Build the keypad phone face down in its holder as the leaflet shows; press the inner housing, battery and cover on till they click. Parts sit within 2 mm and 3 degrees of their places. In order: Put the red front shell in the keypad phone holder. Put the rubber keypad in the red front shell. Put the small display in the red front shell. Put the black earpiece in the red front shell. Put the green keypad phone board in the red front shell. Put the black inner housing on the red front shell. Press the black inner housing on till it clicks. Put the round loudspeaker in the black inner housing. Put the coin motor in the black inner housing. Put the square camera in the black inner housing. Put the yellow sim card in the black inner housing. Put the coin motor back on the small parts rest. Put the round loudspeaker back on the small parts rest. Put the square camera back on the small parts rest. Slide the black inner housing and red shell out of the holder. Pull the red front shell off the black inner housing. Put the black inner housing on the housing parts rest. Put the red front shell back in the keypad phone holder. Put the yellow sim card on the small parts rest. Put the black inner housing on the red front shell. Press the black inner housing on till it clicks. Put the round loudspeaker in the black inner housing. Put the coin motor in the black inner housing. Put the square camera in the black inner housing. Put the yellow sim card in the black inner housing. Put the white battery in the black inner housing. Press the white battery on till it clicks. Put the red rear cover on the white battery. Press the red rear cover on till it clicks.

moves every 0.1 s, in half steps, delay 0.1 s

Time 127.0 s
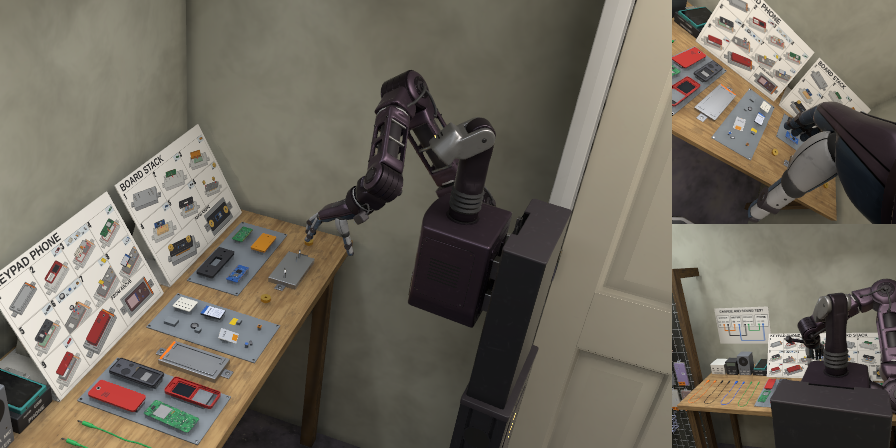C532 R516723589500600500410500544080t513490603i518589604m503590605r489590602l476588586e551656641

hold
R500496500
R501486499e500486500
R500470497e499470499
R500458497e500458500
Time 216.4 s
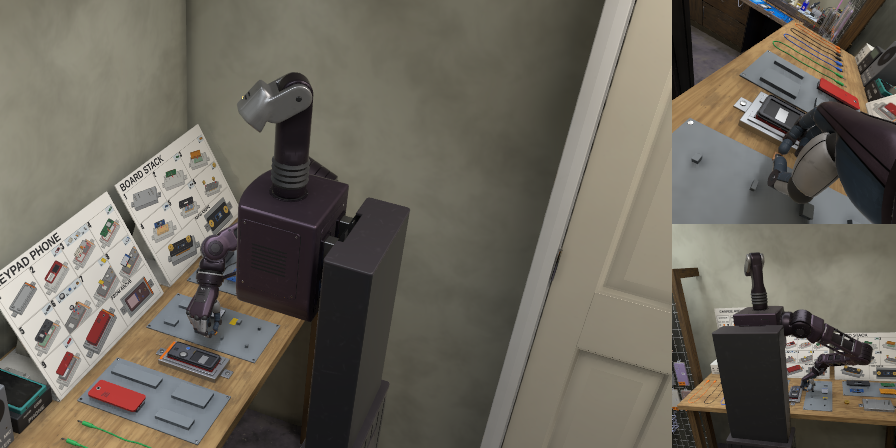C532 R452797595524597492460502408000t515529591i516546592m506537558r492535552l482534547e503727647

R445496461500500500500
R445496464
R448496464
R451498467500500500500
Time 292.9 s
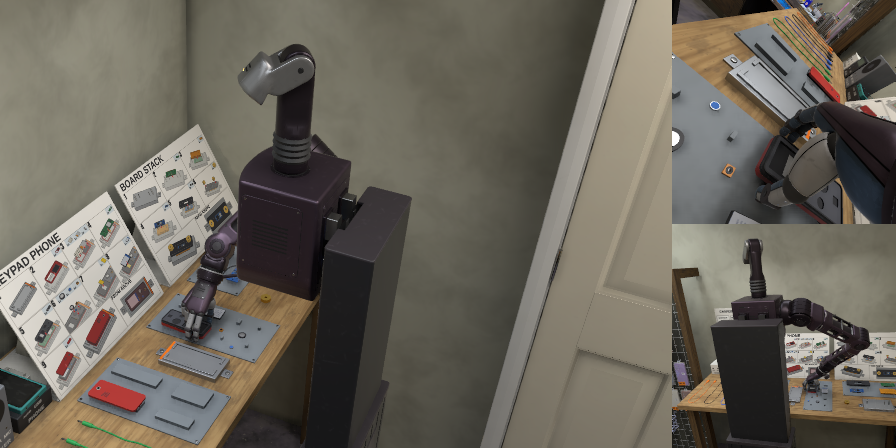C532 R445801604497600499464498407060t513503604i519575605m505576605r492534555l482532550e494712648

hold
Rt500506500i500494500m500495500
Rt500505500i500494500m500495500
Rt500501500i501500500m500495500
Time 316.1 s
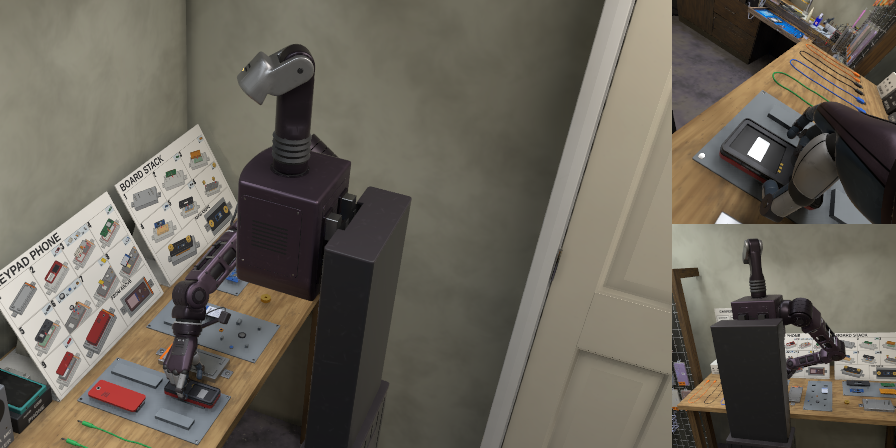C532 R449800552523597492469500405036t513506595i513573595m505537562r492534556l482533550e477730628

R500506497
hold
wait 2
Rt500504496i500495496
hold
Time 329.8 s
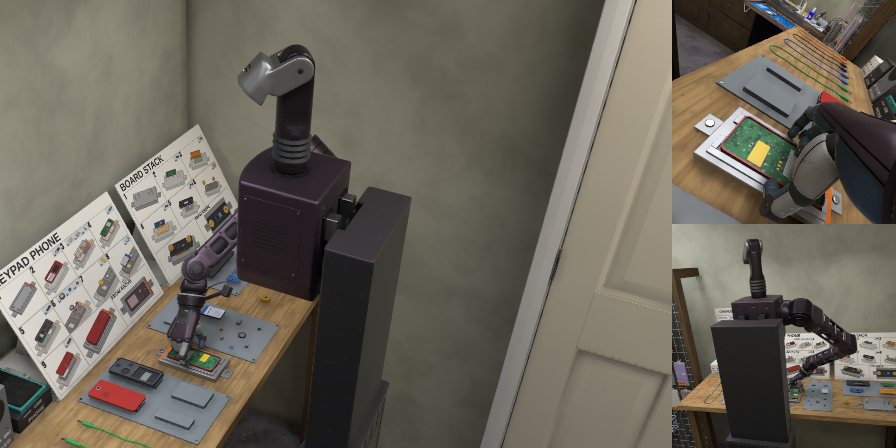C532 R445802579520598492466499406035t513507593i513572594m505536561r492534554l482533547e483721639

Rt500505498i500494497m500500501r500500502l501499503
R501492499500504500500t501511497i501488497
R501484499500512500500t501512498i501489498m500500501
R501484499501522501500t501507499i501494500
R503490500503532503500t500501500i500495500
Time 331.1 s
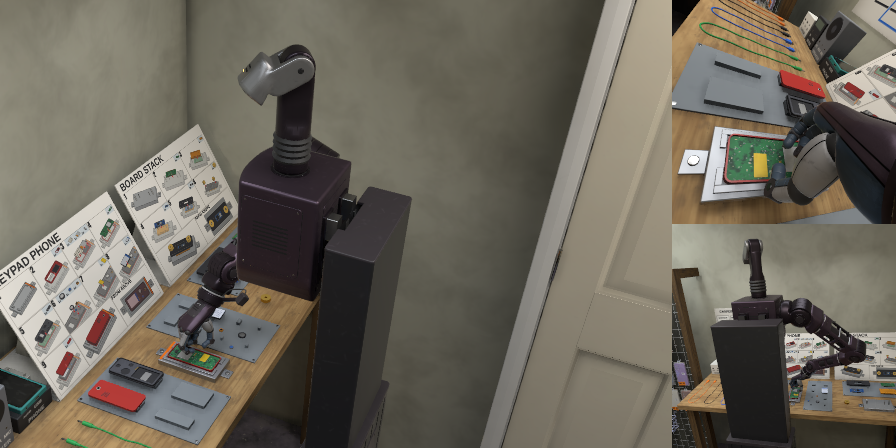C532 R447798580509598485419499442010t514523590i515555591m505537562r491534555l482533550e506725640

R506498500504536501500
R506500500504536501500i499503501
R506500500504538501500t500499500
R507500501504536501500
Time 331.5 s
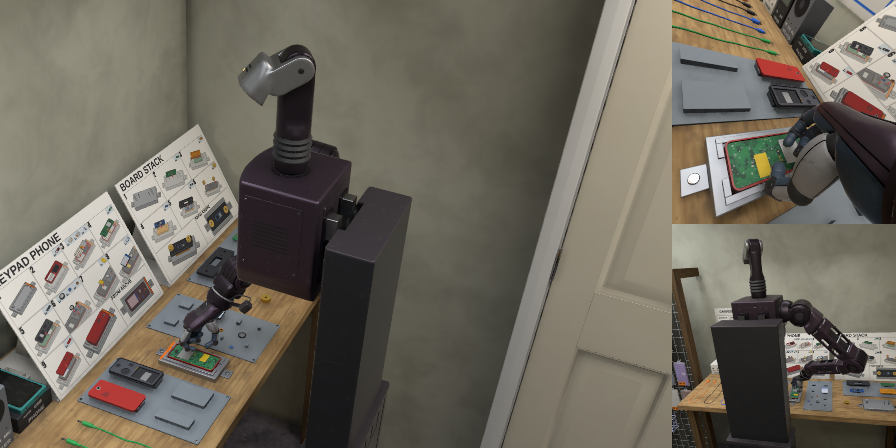C532 R448797581505599485407499463011t514523591i515557592m505536563r491534555l482533550e516729634

R507500501504536501500
R506500500504538501500
R506500500503538500500
R504500499503536500500
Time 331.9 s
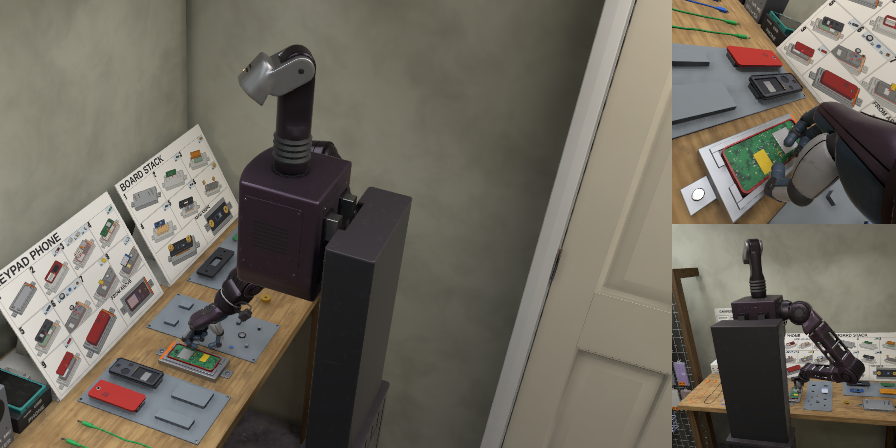C532 R450797582500599487401499490012t514522591i514557592m505536563r491534555l482533550e526733624

R503500500504536501500
R504500501506538500500e529516441
R506500500504538499500
R504500499504534499500
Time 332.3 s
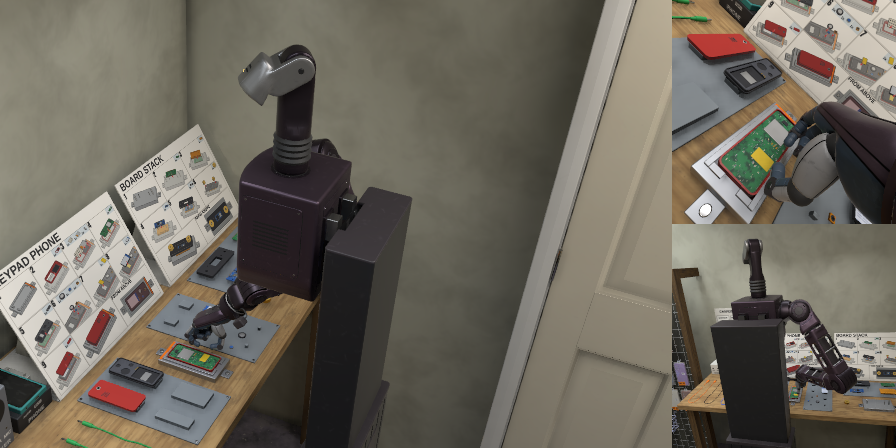C532 R451797582496599490402498521012t514522591i514557592m505536563r491534555l482533550e535738609

R501500499503522500500
hold
hold
hold
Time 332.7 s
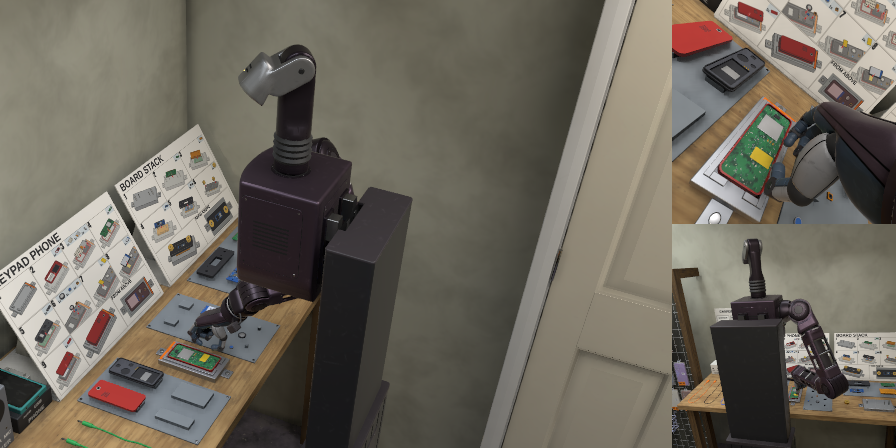C532 R452797583495600492406498534012t514522591i514557592m505536563r491534555l482533550e537739604

R499500499
hold
R497504494
R494514486
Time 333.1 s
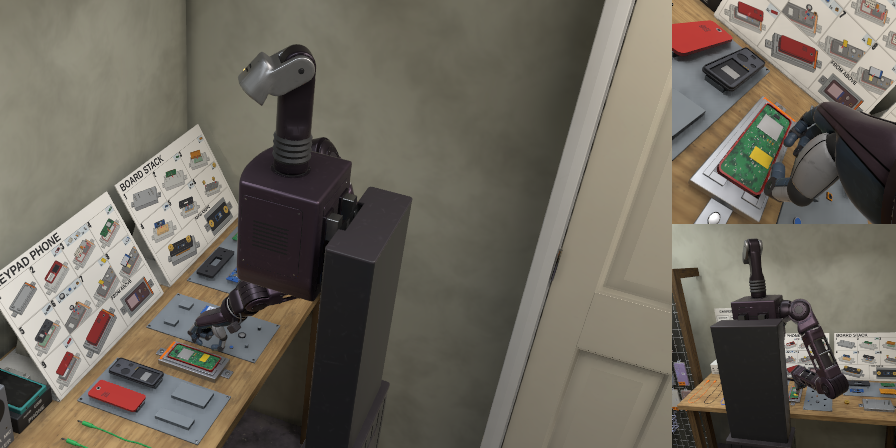C532 R452797582495600492406498534012t514522591i514557592m505536563r491534555l482533550e537739604

R493520482
R494520486
R496518493
R497514497
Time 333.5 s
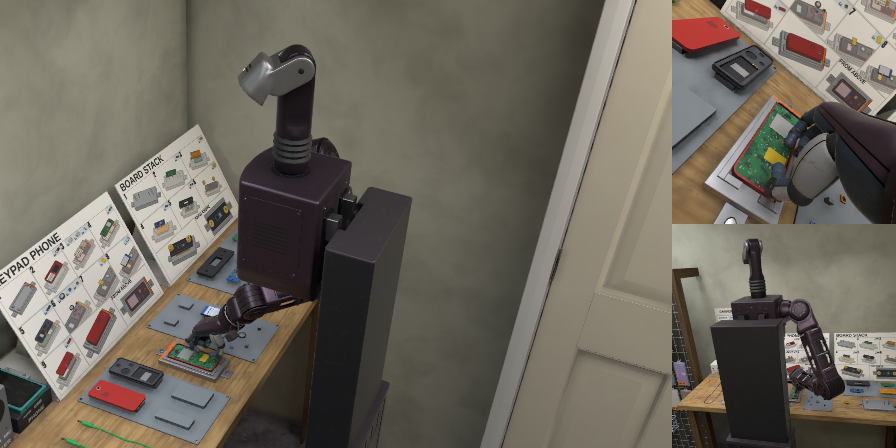C532 R451802580495600492406498534012t514522591i514557592m505536563r491534555l482533550e535741600

R499510499
hold
hold
hold
R499502499500500497500
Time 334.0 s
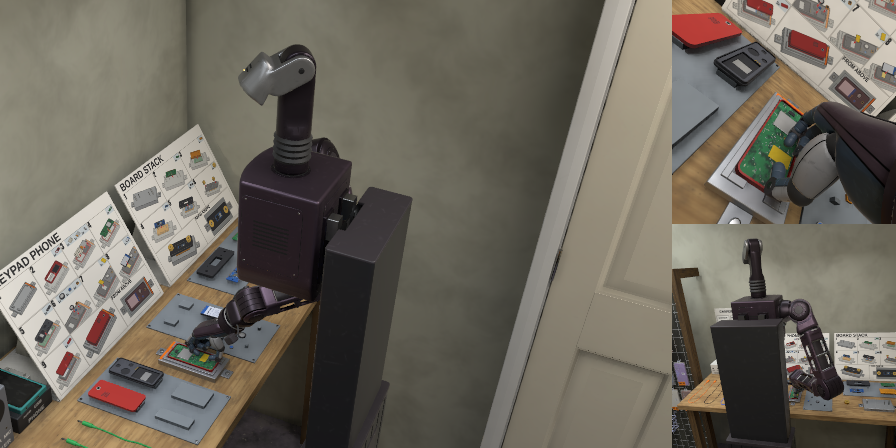C532 R451803580495600492406498534012t514522590i514557592m505536563r491534555l482533550e535741600

R499502499499500496500
hold
hold
hold
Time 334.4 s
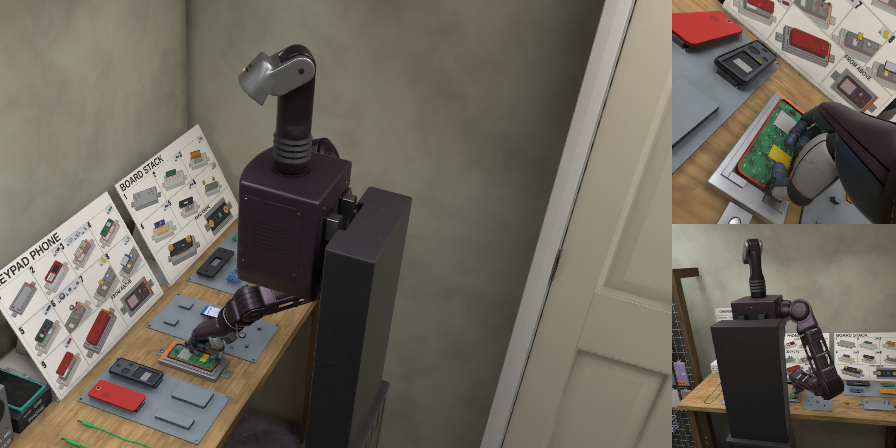C532 R451803580497600491406500534011t514522590i514557591m505536563r491534555l482533550e535741600

Rt500505500i500495500
hold
hold
Ri500496500
Ri500496500
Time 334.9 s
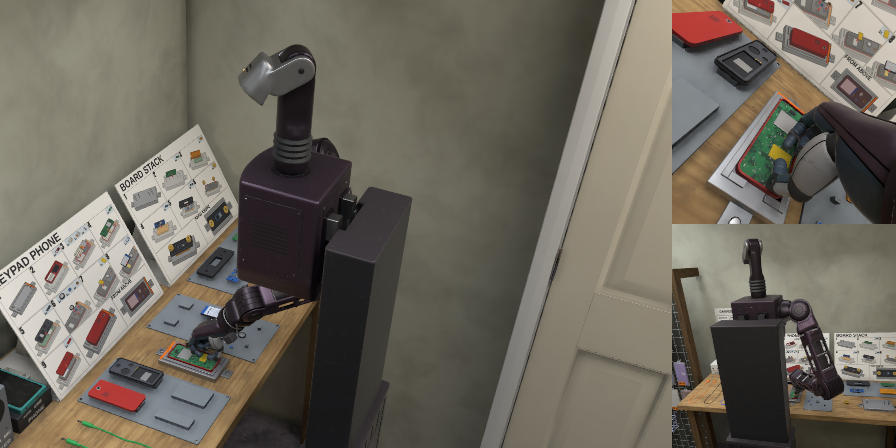C532 R451803580497600491406500534005t514527590i515553591m505536563r491534555l482533550e535741600

Rt500498500i500496500
R499502499i500499500
Rt500501499i500499499m500500498r500500499l500500499
Ri500498499m500500497r500500498l500500498
hold
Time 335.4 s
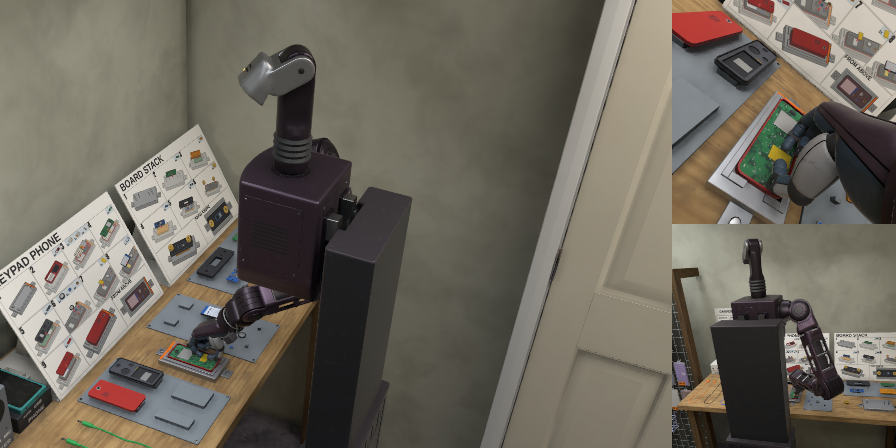C532 R451803580497600491406500534004t514526590i515550591m505536562r491534555l482533549e535741600

Rm500500497r500500498l500500498
Rt500502500r500500498
Rl500500498
R499500499
R499494499
R499488501
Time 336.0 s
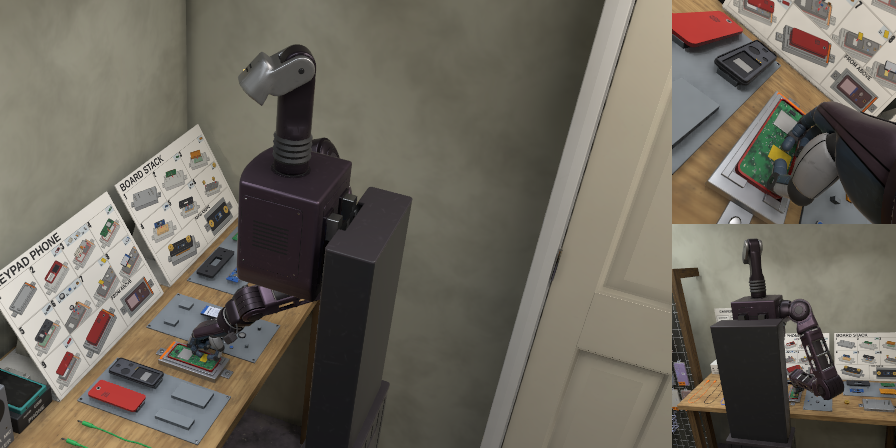C532 R451803580497600491406500534004t514526590i515550591m505536558r491534552l482533546e535741600

R500482506
R506482514
R510488527
R514494540
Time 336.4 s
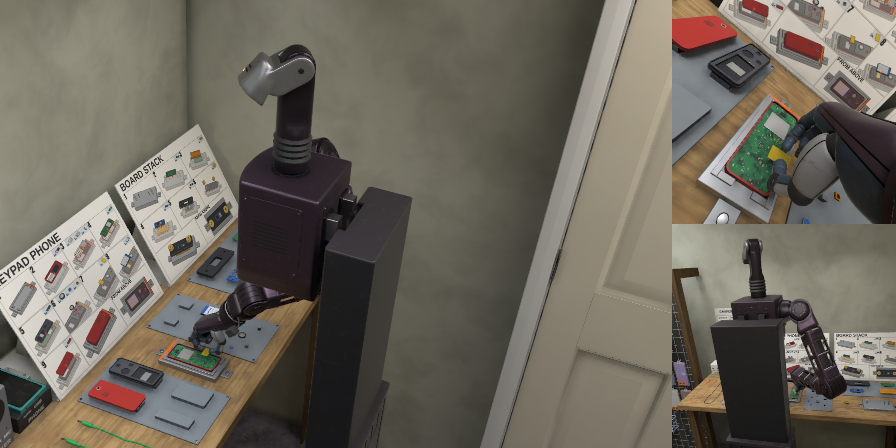C532 R452799582497600492406500533004t514526590i515550591m505536558r491534552l482533546e536740602

R517498548500502500500
R519500551
R519500551
R519500551500502500500
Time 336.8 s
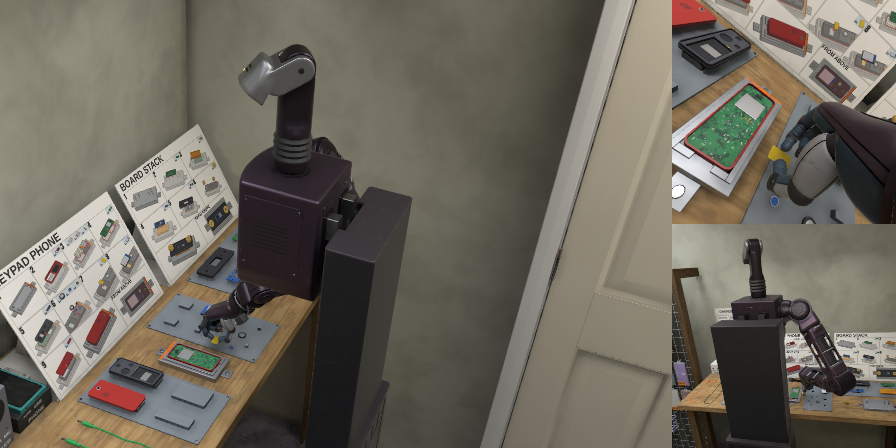C532 R456799593497600491406500534004t514526590i515550591m505536558r491534552l482533546e539735610

R518502550
R518500550t501503499m500500499r500501499
R519500551501502499500e510468538
R519502551e508468537
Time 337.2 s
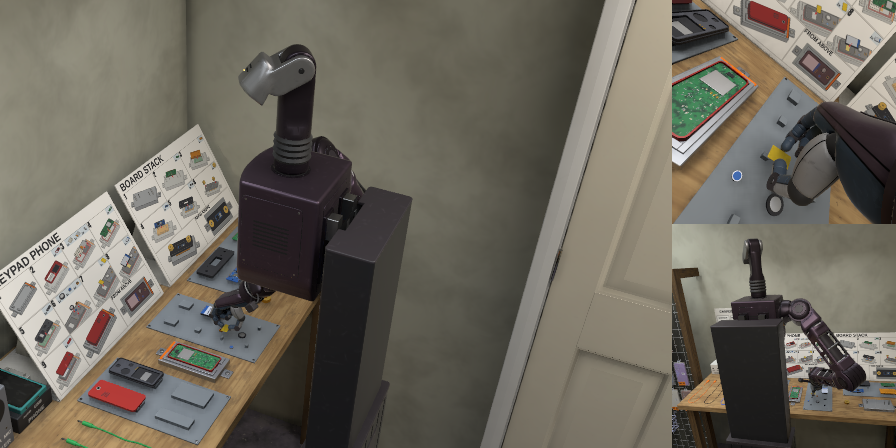C532 R460799604497600491406500535004t515526590i515550591m505536557r491535551l482533546e542729618

R519502551500502500500e507468533
R518506547
R514514540
R511518528
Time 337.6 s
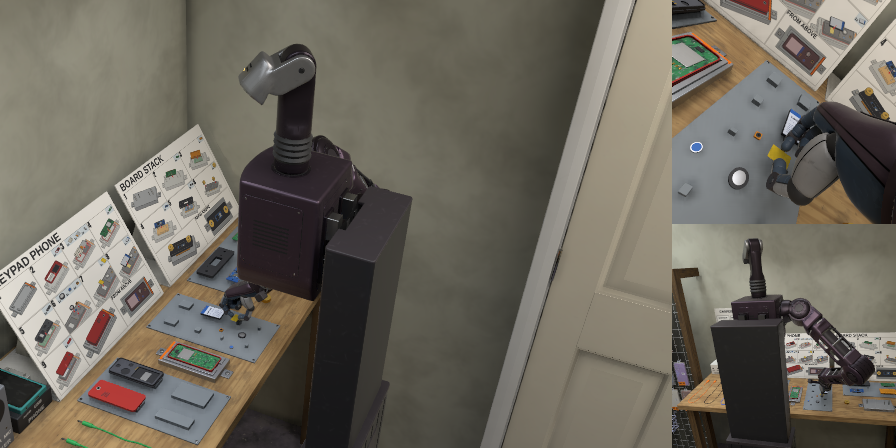C532 R465800615497600491407500536004t515526590i515550591m505536557r491535551l482533546e544722625

R504518513
R500516503
hold
hold
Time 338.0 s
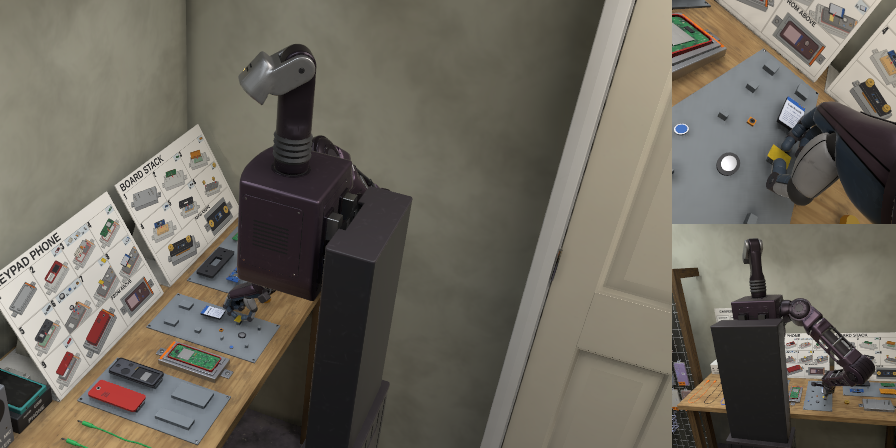C532 R466803618497600491407500536004t515526590i515550591m505536557r491535551l482533546e544722625

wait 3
R496500499
R496500499500502500500
hold
hold
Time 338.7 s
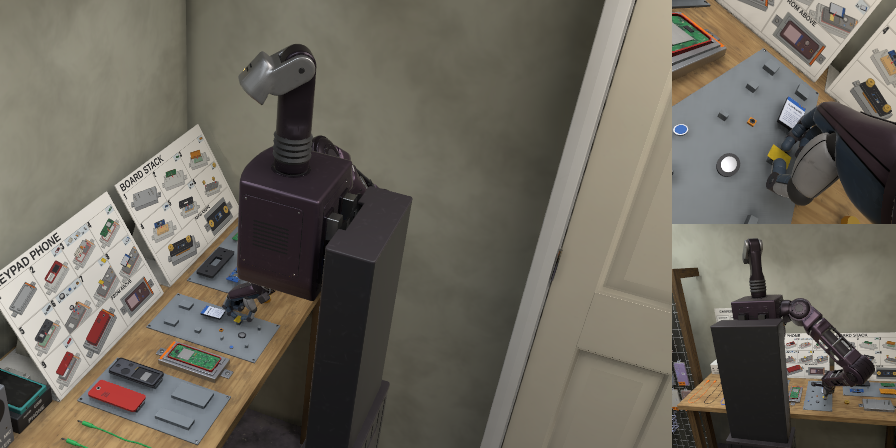C532 R466803618497600491407500537004t515526590i515550591m505536557r491535551l482533546e544723625

R499502499500496497500
R499504499499494496500
R500504500499494496500
R500504500497494497500
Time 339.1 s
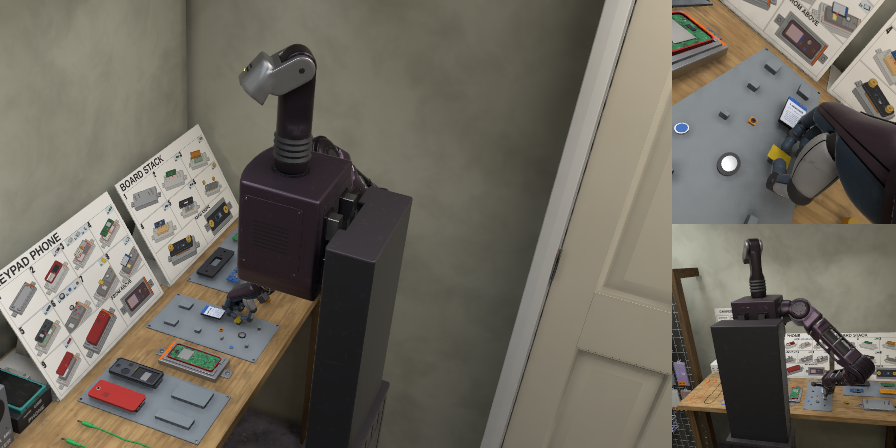C532 R466804618498600491406501535004t515526590i515550591m505536557r491535551l482533546e542722626

R500502500499496499500
R499500499
hold
hold
Rt499501499i500499500
